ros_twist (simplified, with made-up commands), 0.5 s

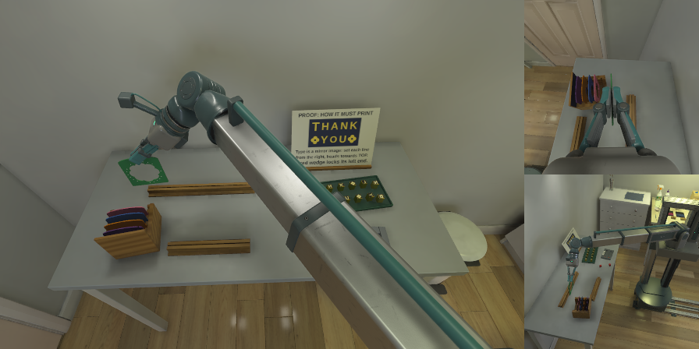R 682 -701 236, 77 7 -64, 9 -100 0, 2. Camera 405 -271 668, -2 -64 -77, -100 4 -2

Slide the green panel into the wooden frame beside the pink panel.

twist: {linear: {x: 0.082, y: 0.058, z: -0.026}, angular: {x: 0.00, y: 0.01, z: 0.08}}
gripper: {position: 0.000}
